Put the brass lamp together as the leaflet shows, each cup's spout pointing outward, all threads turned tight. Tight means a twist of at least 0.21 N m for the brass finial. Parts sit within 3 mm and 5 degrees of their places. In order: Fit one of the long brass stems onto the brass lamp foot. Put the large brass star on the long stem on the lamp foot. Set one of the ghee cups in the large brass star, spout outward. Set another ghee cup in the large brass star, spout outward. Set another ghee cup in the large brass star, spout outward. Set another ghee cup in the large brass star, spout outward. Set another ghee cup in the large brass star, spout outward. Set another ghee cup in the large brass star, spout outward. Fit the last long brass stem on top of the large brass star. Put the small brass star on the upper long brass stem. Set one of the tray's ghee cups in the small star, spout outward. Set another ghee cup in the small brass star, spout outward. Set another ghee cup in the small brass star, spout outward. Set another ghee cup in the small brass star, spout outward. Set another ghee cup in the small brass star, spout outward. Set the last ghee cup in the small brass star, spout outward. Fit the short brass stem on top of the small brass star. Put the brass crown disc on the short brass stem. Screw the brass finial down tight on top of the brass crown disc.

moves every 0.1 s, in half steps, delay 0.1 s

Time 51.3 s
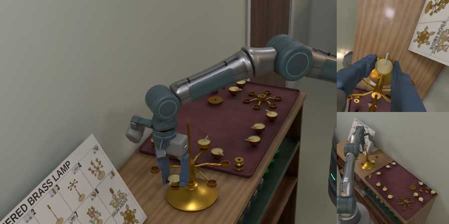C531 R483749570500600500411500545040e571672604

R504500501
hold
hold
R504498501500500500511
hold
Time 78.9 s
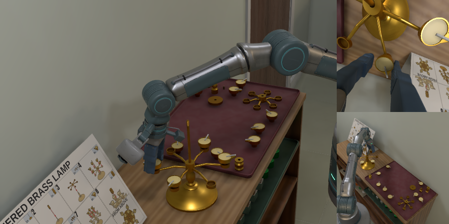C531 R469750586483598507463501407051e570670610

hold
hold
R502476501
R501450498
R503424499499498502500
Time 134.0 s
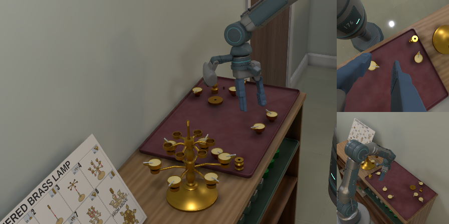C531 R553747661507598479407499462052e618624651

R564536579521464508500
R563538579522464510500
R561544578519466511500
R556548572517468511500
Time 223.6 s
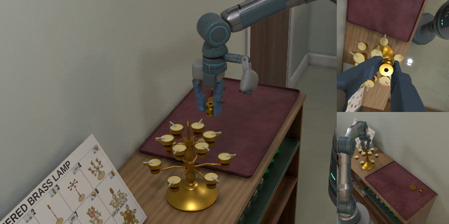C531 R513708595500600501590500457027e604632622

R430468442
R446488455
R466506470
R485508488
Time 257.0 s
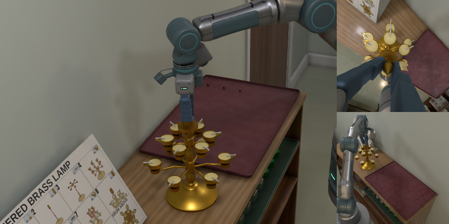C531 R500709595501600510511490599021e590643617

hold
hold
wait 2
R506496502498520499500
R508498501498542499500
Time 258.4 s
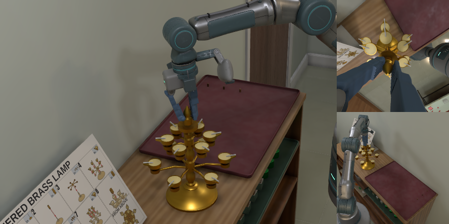C531 R503709591510600500600490499021e588644618

R499498491497616501500
R497498490497616501500
R494498493498618499500
R491496495500618500500
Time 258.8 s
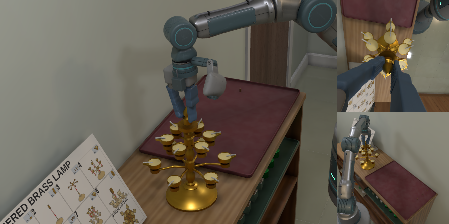C531 R501709589506600492558490419021e589643619

R491496497500618500500
R489496500498616499500
R490496503498616499500
R489496507500616500500
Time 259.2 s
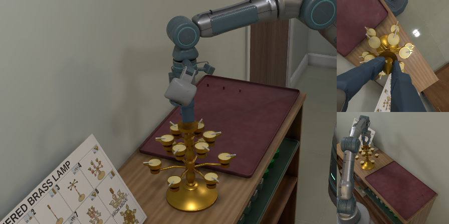C531 R499709588499600491490490401021e591641620

R490496509500616500500
R491496512498616499500
R493498512498618499500
R496498516500618500500
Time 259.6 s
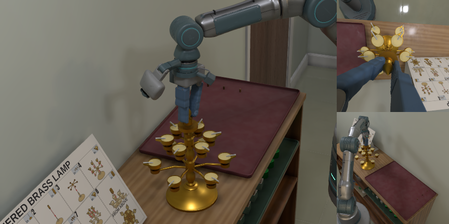C531 R496710590493600494420491441021e593640620

R498498516500616500500
R502498518500616500500
R505498517499616497500
R507498515499614497500
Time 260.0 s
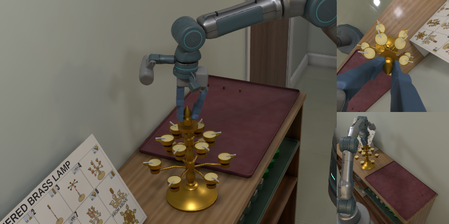C531 R496710592491600502402491520021e593640619

R510498514499608497500
R510498512501596498500
R509498510501574498500
R508498507499550497513
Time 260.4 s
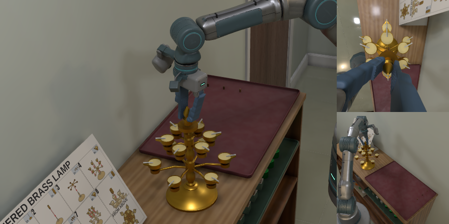C531 R497710594494600507437490577021e592641618

R507498505499526497500
hold
R502498501500500500500
R502498501500496500500
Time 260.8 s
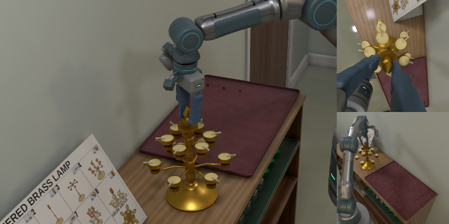C531 R497710595495600507446491584034e591641618

R499498502500482500500
R497498503500462500500
R494498500498436499500
R493500495498414499500
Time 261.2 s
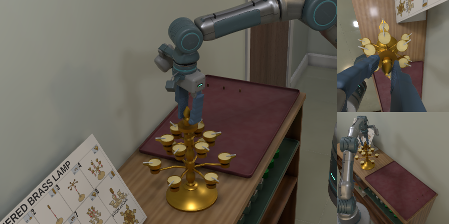C531 R496710594494600505421492561034e591641618

R495500490498398499500
R499502487499390497500
R500500487499386497500
R503502486499386497500
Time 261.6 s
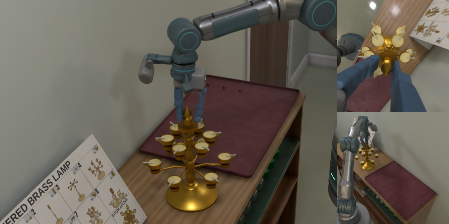C531 R495711592495600500400495498034e590642618

R507502488501386498500
R511502487501386498500
R512502490503386497500
R515502493503386499500
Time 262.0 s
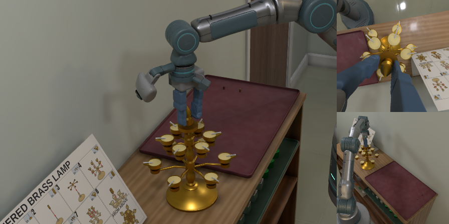C531 R497712589498600498433497426034e589643617

R517502495504386500500
R520500499504386500500
R519500501503386499500
R518500504502386501500
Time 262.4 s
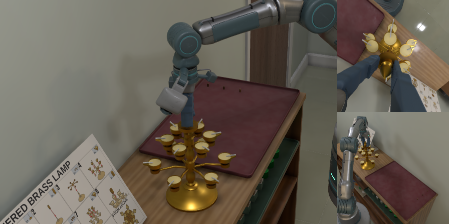C531 R500713588500600500519500402034e590643617

R516498508500386500500
R515494510500386500500
R513496511500386500500
R512498515501386503500
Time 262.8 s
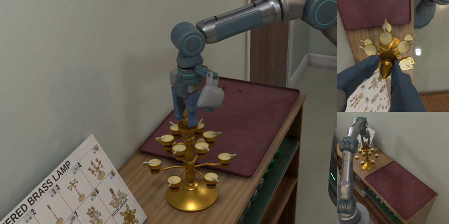C531 R502712589500600500579500438034e593640618

R509498516501386503500
R506496517502388501500
R501498515500396500500
R497498514500408500500
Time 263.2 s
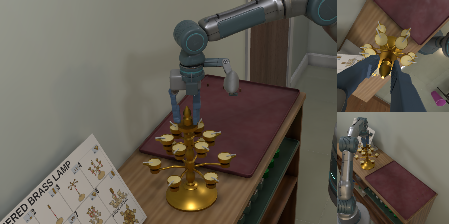C531 R503713592500600499599500513034e594639619

R498496512502428501500
R500496506502450501500
R501498503500474500500
R503498503500492500500
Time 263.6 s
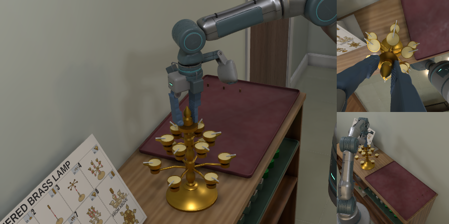C531 R502713593500600499587500550034e593639620

hold
hold
hold
R502498501
hold
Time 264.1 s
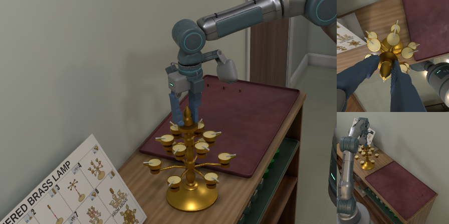C531 R502713593500600500587500550034e593639620

hold
R502496501
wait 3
R504498501500500500466
hold
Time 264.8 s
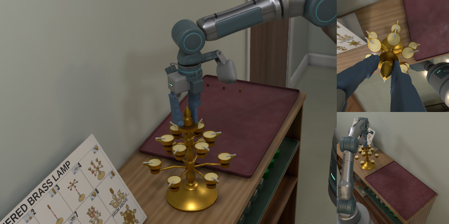C531 R502713593500600500587500550034e593639620

hold
R503496503
R504496501500510500500
R504496500500526500500
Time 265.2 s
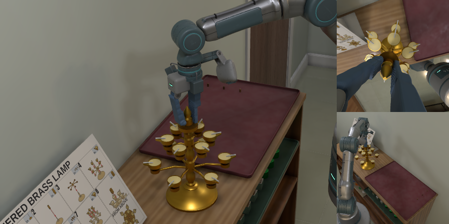C531 R502713593500600500587500549025e593640619

R505498498499550502500
R504498495499576502500
R503498492500596500500
R501498492498606499500
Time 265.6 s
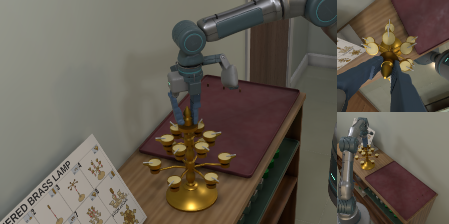C531 R502713592500600500600500509025e593640619

R499498491498612499500
R496498492498614499500
R496498492497614501500
R493498495497614501500
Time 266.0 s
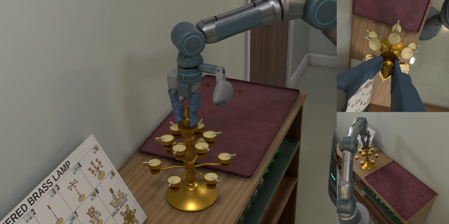C531 R502713589500600500576500435025e592641618

R492498497497614501500
R492498499498614499500
R491498501498614499500
R492498504498614499500
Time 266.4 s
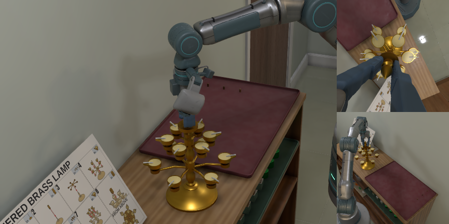C531 R499713588501600500505500400025e590643617

R492498505499614502500
R493498508499614502500
R494498511499614502500
R496498511500614500500
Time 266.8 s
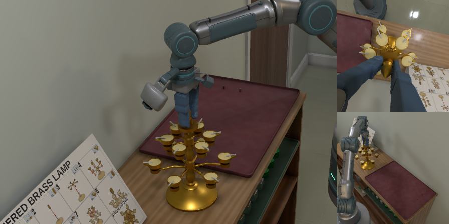C531 R497713589500600500431500428025e588645617

R499498515498614499500
R501498515498614499500
R503498514500614500500
R505498515500614500500
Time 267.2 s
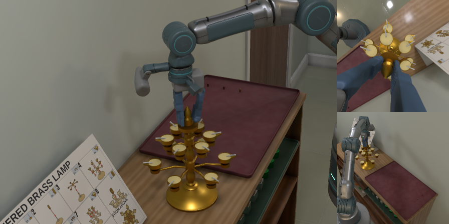C531 R496713592500600499400500501025e588644618

R508498514500610500500
R508498512501600498500
R509498510499582497500
R508498507501560498500
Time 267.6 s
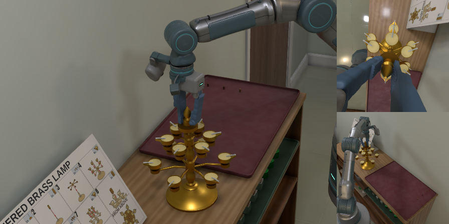C531 R497713594500600500428500569025e589643619

R505498504500538500510
R503498503500516500509
hold
hold
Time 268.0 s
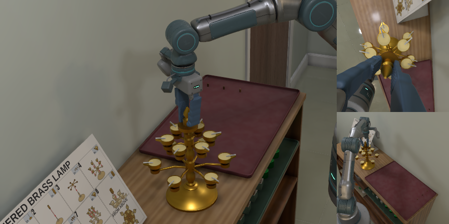C531 R497713594499600500445499584035e589643619

R501496503500490500500
R499496504500472500500
R496496500500444500500
R495498496500418500500
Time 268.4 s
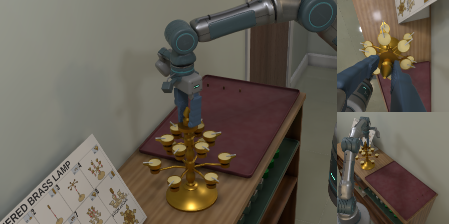C531 R497713594500600500435500576034e588644619

R495498490500396500500
R497496486500384500500
R501496485499378502500
R505498487499376502500
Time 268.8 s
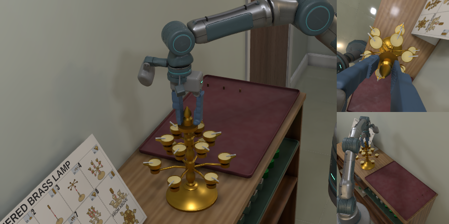C531 R495713592501600500401500511034e587646618

R509498486499376502500
R509498486501376503500
R512496490501378503500
R515496493500378500500
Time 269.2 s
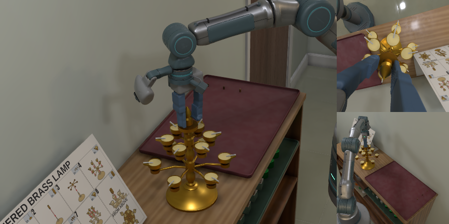C531 R496713589500600500429500430034e588645617

R518496496500376500500
R520498499500376500500
R520496503500376500500
R519496507500376500500
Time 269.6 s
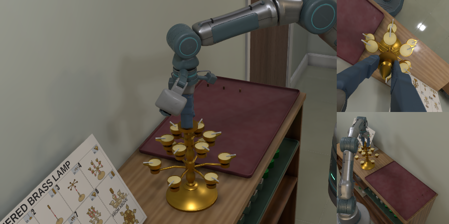C531 R500713588500600500509500400034e591642617

R515496510500376500500
R515496512502378501500
R512498515502378501500
R511498517502376501500
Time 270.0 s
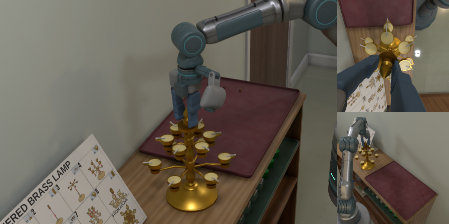C531 R502713589500600500583500444035e593640618

R506496519500382500500
R502496518500392500500
R497498514502410501500
R497498509502434501500
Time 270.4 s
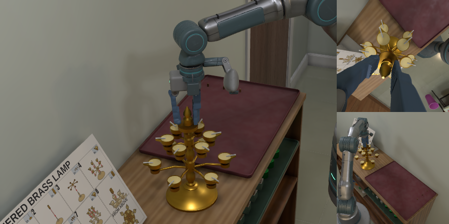C531 R503713592500600499598500522034e594639619

R500498504500460500500
R500498504500484500500
hold
hold
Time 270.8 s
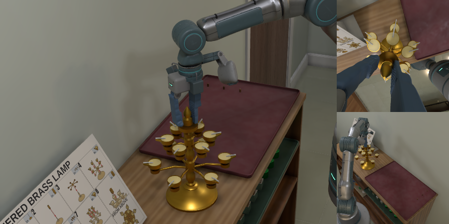C531 R502713593500600500589500545034e593639620

hold
R504496501500500500466
hold
hold
hold
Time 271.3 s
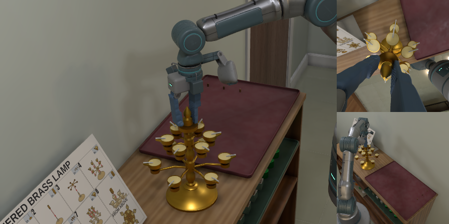C531 R502713593500600500589500545027e593640619

hold
hold
R504498501499510502500
R503498499499530502500
R504498495499556502500
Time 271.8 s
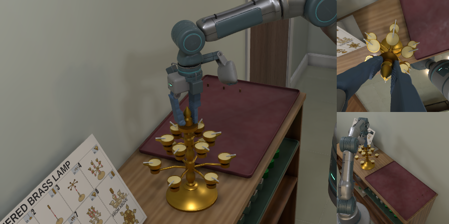C531 R502713593500600500591500541026e593639619

R503498492500582500500
R502498490500602500500
R500498489497614501500
R498498489497622501500
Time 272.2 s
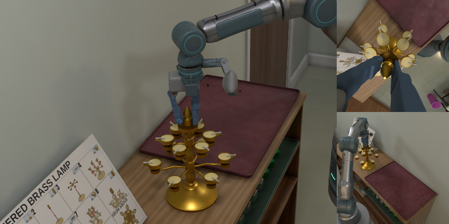C531 R502713591501600501598500480026e593640618

R495498490497624501500
R492498493497624501500
R491498495497622501500
R490498498497624501500
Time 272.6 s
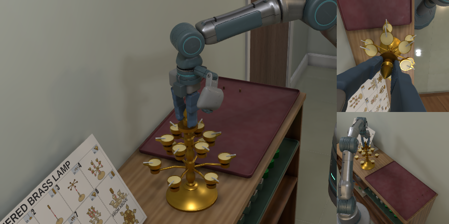C531 R501713589500600500547500412026e591642617

R489498500499624502500
R490498505500624500500
R491498507500624500500
R492498510500624500500
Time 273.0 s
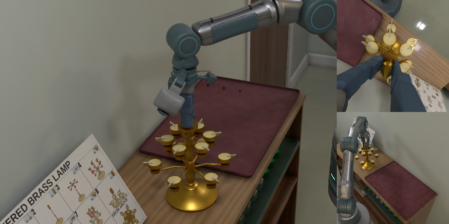C531 R498713588501600500462500408026e588644617

R493498512499622502500
R497498514500622500500
R498498516500624500500
R503498516500624500500
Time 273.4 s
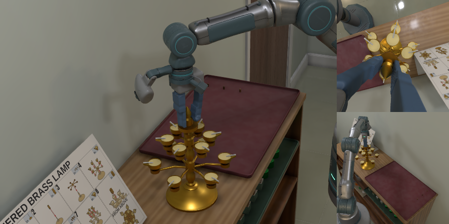C531 R496713590500600500404500471026e588645618

R505498517500624500500
R508498514500618500500
R510498512499610497500
R509498510499590497500
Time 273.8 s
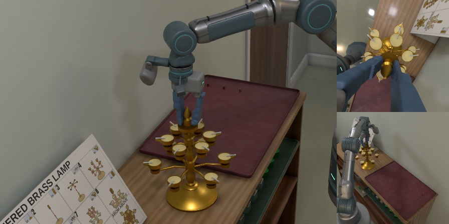C531 R496713593499600500416499554026e589643619

R508498507501566498500
R507498505500540500510
R506498502500518500508
hold
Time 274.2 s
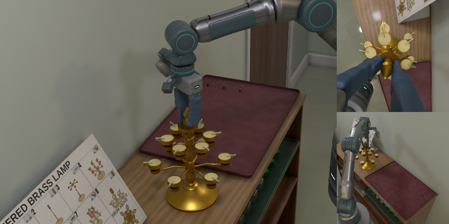C531 R497713594499600500445499584026e589643619

hold
hold
hold
R502496501500488500500
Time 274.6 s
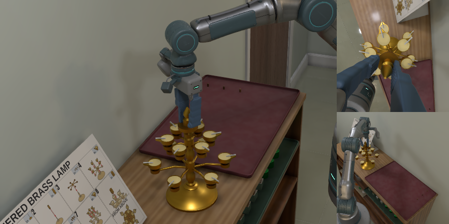C531 R497713594500600500446500584034e589643619

R497496501500470500500
R494496500500444500500
R492498497500418500500
R495498492499398502500
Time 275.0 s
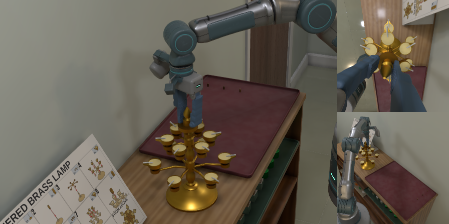C531 R496713594500600500419500558034e588644619

R498496489499384502500
R501496485499378502500
R503498486502376501500
R507498486502376501500
